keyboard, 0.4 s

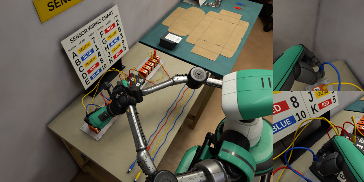R -114 878 711, -69 71 13, 15 -4 99, 2, tips 16 35 124, 16 58 126, 7 45 63, -10 43 56, -22 42 51. L -207 757 456, -57 71 43, 59 -1 81, 2, tips 15 -35 124, 16 -58 126, 7 -45 62, -10 -43 56, -22 -42 51. Base. Camera 1805, 1 78 63, 100 -2 0

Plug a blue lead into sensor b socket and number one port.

R> a1 f5 x2 thumb 0 8 -4 index 1 -9 -4 L> x2
